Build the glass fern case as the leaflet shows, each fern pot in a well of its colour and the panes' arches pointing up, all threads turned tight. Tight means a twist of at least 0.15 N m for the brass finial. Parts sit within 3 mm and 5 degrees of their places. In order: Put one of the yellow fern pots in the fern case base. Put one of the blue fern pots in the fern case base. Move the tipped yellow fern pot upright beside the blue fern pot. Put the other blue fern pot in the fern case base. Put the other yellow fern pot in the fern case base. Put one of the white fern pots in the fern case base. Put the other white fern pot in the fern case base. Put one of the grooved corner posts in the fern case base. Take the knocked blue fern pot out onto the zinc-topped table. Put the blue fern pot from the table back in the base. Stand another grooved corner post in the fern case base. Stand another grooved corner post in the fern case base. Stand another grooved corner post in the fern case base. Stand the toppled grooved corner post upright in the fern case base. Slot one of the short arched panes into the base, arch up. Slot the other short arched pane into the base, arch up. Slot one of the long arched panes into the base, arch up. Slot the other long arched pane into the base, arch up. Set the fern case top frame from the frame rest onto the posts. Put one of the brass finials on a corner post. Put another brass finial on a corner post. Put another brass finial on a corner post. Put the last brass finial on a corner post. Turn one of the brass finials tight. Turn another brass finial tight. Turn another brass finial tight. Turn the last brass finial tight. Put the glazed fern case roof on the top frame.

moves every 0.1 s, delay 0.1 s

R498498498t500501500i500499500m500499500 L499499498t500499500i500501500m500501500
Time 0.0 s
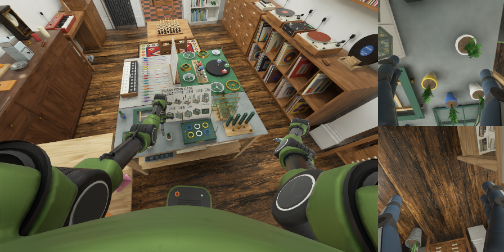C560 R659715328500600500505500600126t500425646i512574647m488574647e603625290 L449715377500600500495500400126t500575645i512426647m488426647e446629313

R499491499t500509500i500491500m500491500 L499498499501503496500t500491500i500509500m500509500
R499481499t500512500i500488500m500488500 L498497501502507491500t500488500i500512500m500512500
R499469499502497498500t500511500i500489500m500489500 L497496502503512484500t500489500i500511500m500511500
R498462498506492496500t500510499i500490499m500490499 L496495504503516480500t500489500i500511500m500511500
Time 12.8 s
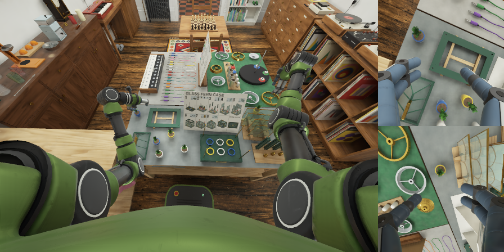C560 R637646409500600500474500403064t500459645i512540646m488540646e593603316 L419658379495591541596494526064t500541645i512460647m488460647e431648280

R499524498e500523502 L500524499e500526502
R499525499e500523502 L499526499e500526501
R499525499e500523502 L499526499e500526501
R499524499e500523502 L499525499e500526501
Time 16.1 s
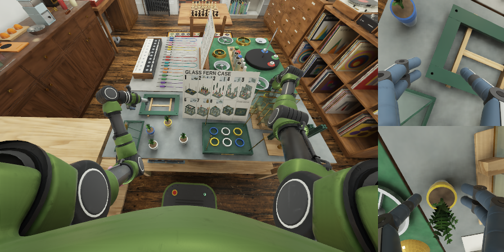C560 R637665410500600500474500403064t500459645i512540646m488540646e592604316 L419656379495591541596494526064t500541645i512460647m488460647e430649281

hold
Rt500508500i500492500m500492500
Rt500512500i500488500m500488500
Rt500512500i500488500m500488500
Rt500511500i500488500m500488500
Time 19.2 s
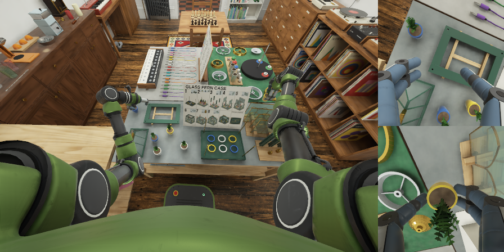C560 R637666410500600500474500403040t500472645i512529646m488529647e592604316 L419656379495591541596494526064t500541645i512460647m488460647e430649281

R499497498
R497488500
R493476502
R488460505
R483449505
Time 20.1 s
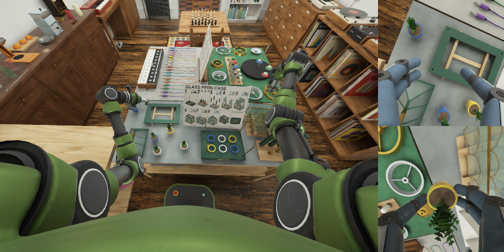C560 R630645412500600500475500403040t500472645i512529646m488529647e589604318 L419656379495591541596494526064t500541645i512460647m488460647e430649281

R456444485500493499500
R453449478499492499500
R450457470499491500500
R449465464499491500500
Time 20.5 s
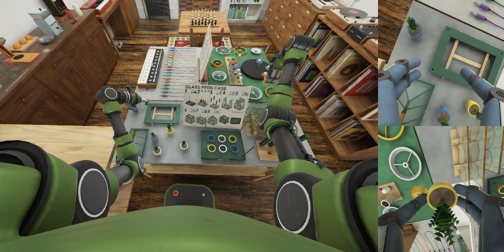C560 R616626409501600500482501402040t500472645i512529646m488529647e584607318 L419656379495591541596494526064t500541645i512460647m488460647e430649281

R449474457499490501500
R450481452499490501500
R452490447499490501500
R454497444499490501500
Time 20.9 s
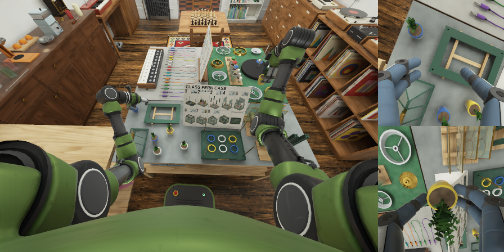C560 R600616396502600500493500400040t500472645i512529646m488529647e577616315 L419656379495591541596494526064t500541645i512460647m488460647e430649281

R457505442499491501500
R461511441499491501500
R465519440499492501500
R469525440499492501500
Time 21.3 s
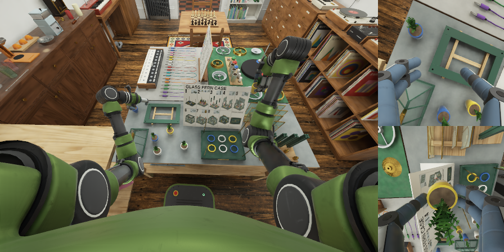C560 R585617378501600501503501400040t500472645i512529646m488529647e571628306 L419656379495591541596494526064t500541645i512460647m488460647e430649281

R473533442498492501500
R477539444498492501500
R481546448499492501500
R484552453499493501500
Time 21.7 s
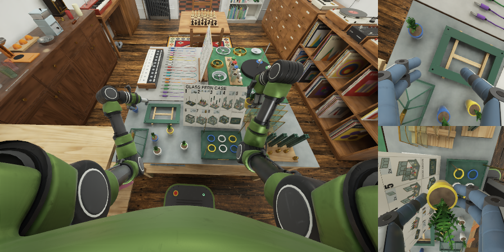C559 R576627359501600500512500401040t500472645i512529646m488529647e566641292 L419656380495591541596494526064t500541645i512460647m488460647e431649281

R488557459499495501500
R491561465499496500500t500509498i500491498m500490497
R494564471500497500500
R495566477500497500500
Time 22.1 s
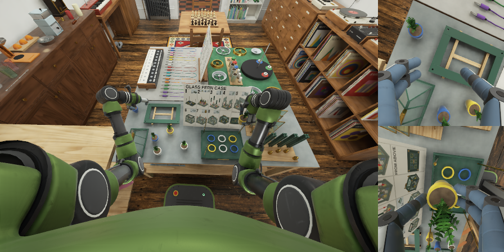C559 R572642346500600500518500402040t500472645i512529646m488529647e560651270 L419656380495591541596494526064t500541645i512460647m488460647e431649281

R497564484
R498559490
R500547494
R500535497
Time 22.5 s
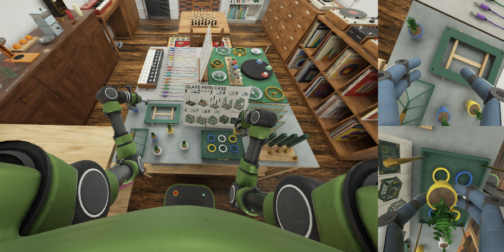C559 R570666339500600499522499402040t500471645i512528646m488529646e556655251 L419656380495591541596494526064t500541645i512460647m488460647e431649282

R501520498
R500509499
hold
hold
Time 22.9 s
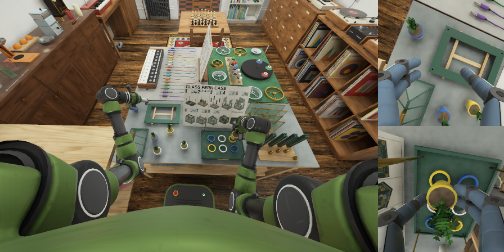C559 R570676338500600499522499402040t500471645i512528646m488529646e554656245 L419656380495591541596494526064t500541645i512460647m488460647e431649281

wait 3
R501499499
hold
hold
R502507499500500499500
R503515499500500498500
R503521498
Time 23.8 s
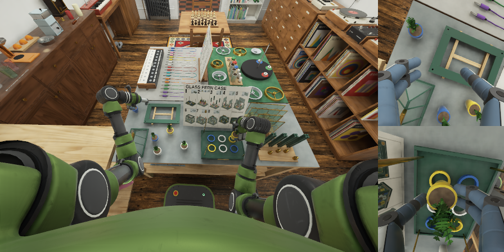C559 R570676338500600500521500402040t500471645i512528646m488529646e554656245 L419656380495591541596494526064t500541645i512460647m488460647e431649281

R502520498500500498500
R501518498
R500515499
R500510499
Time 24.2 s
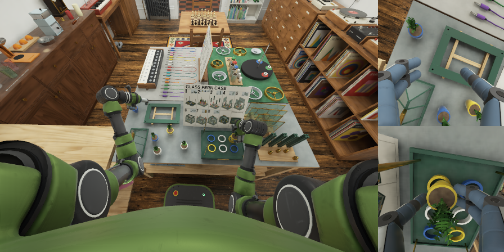C559 R571683338502600499521499402040t500471645i512528646m488529646e553656242 L419656380495591541596494526064t500541645i512460647m488460647e431649281

hold
Rt500512498i500494499m500493499
hold
hold
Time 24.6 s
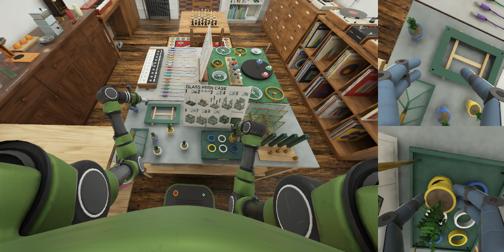C559 R571685339503600500521499402039t500470645i512525646m488525645e554656242 L419656380495591541596494526064t500541645i512460647m488460647e431649281

hold
Rt500506499i500498500m500498500 L493500505497494498500
Rt500501500i500499500m500500499 L485502514494487496500
Rt500499500i500502500m500502500 L473504525489477494500
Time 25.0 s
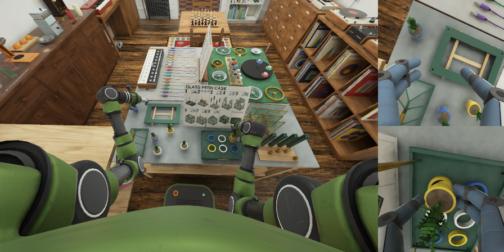C559 R571685339503600500521500402039t500470645i512525646m488525645e553656242 L419656380495591541596493527064t500541645i512460647m488460647e431648282

Rt500497500i500503500m500503500 L465506533485470492500
Rt500496500i500505500m500504500 L457509540482464490500
R500497499t500494500i500508500m500507501 L454512543481462489500
R500491499m500507501 L454516542481462490500
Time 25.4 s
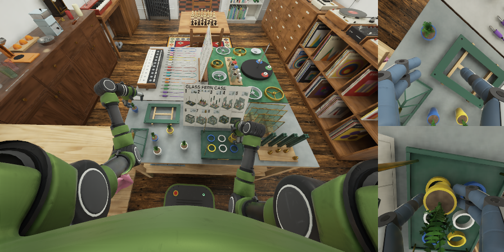C559 R571686338503600499521499402044t500467645i512528646m488528645e553656241 L408658390493597524583492555064t500541645i512460647m488460647e425642293

R500482499i500505500m500506501 L459520537483466491500
R501470499t500498500i500503501 L471524525489475494500
R501459499t500499500 L484525513494486497500
R501448499500499500500t500501500 L494519504
